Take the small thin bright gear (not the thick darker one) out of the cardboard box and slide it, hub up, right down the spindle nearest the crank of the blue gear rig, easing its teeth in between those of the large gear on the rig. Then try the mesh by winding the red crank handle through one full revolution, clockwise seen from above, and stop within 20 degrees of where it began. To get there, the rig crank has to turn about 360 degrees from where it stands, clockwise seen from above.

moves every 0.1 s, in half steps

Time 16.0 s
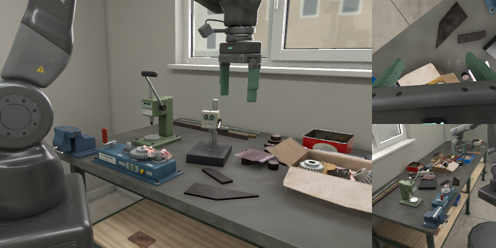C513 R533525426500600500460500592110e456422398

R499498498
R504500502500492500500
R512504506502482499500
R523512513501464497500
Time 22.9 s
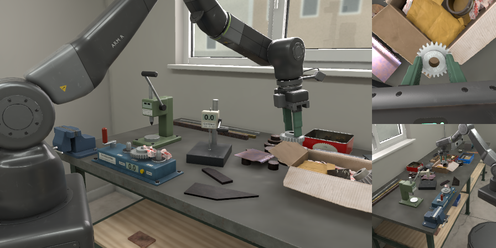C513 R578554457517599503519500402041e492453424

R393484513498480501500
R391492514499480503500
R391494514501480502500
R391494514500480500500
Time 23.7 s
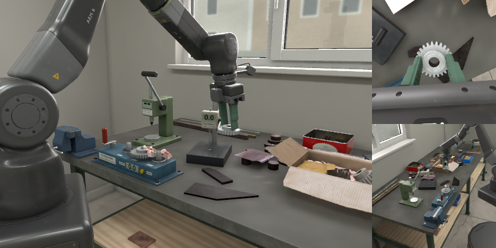C513 R532552463514599507547500412041e465433421

R393492513500480500500
R391492514501480502500
R391494514501480502500
R393494513500480500500
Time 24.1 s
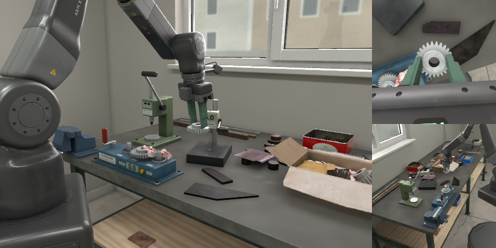C513 R509551467513599509560500420041e452427418

R394494515500480500500
R393494518501478502500
R393496521501478502500
R392498523500480500500
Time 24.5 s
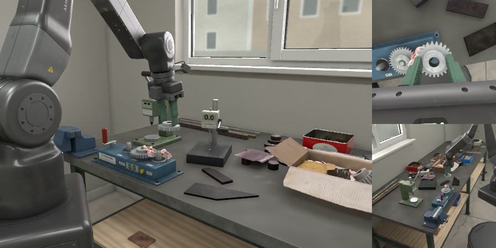C513 R486551470511599512572500430041e441424416

R394500527502480499500
R394502529503478501500
R398502532501478502500
R407502530500480500500
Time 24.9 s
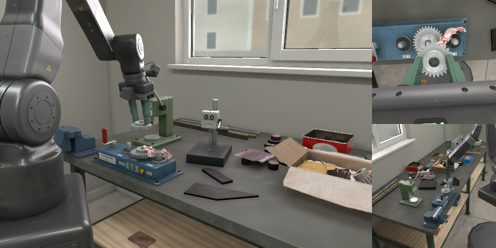C513 R464552477510599514582500442041e432423416

R419502527502484499500
R439500520502488499500
R460498513501492502500
R482498505501496502500
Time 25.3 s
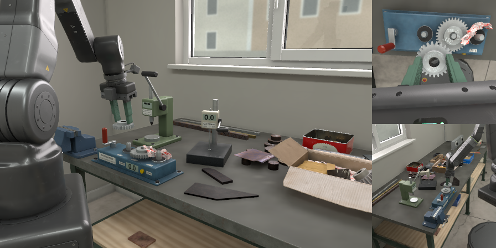C513 R450553481509598515587500450041e426423417

R496498501500498500500
hold
hold
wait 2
R502496499
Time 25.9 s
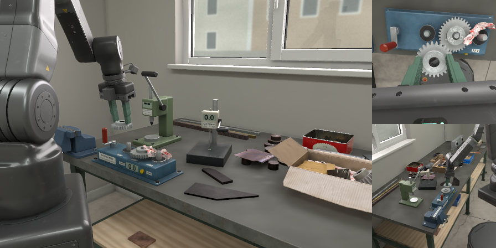C513 R449553481509598515587500451041e426423418

R503496498
hold
R501496497
hold
R500498500
R501504509
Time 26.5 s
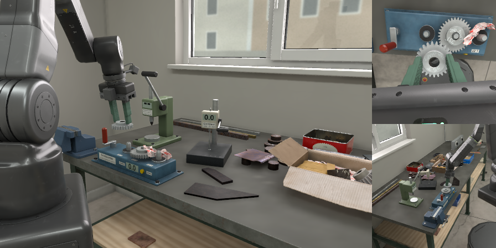C513 R449553481509598515587500451041e426423418

R503514522
R507528539
R508538550500498500500
R508542543
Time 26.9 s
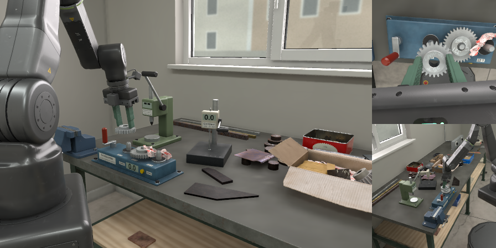C513 R451560489509599515587500452041e427428428

R505540528
R502532511
R500522500
R499516498
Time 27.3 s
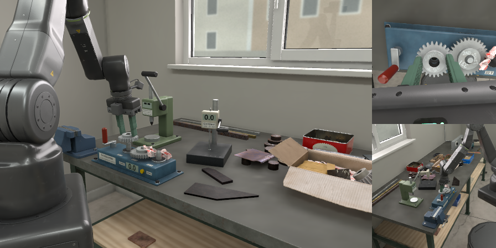C513 R451567493509599515588500452041e428433437

R499514498
R497514499
R496512498
R499510498
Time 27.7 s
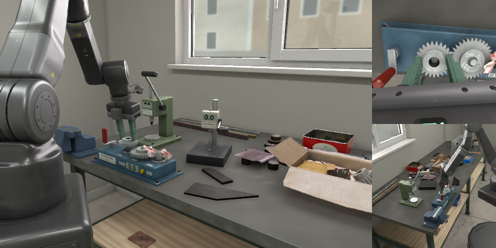C513 R451571493509599515588499452041e427435440

R497508499
R497508499
R497508499
R499508498
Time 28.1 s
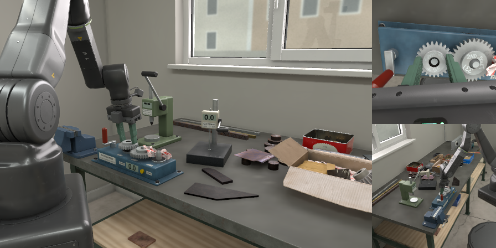C513 R451574493509599515588499452041e428436442

R499506498
R501506497
R501504497
hold
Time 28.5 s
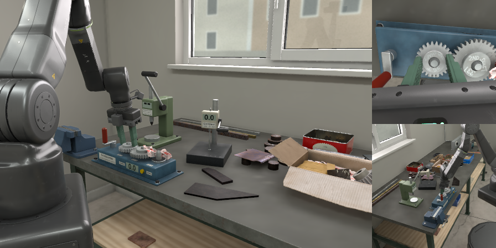C513 R451576493509599515588500452041e428438444

hold
hold
R499500498500500500513
hold
hold
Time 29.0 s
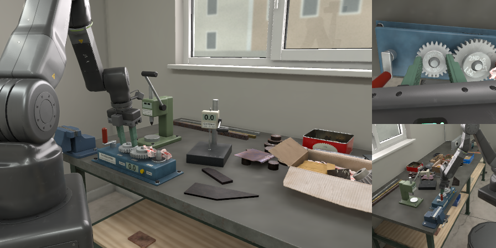C513 R451576493508599515588500452041e428438444

hold
hold
R501498497
R501496497
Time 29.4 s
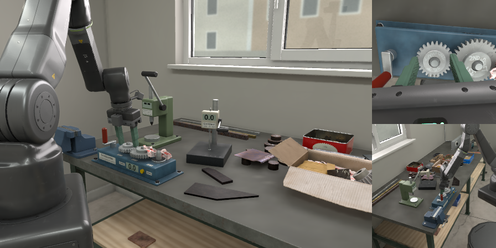C513 R451576493508599515588500452054e428438444

R501484497
R499468498500498500500
R493442500497492502500
R482424502492484503500
